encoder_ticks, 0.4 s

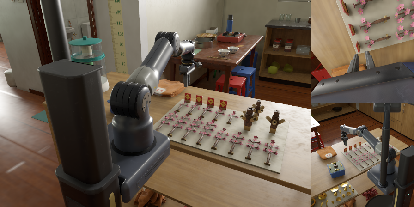R joints -8 77 23 0 80 -83, 731 96 897, 1 0 -100, -100 -2 -1, 22. Torso joints 543. Base. Camera -525 -459 1449, 76 47 -44, 52 -86 -3
1957,2926,2307,2050,2953,1104,22,543,0,0,2048

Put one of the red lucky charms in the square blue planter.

1966,2896,2395,2051,2894,1094,22,543,0,0,2048
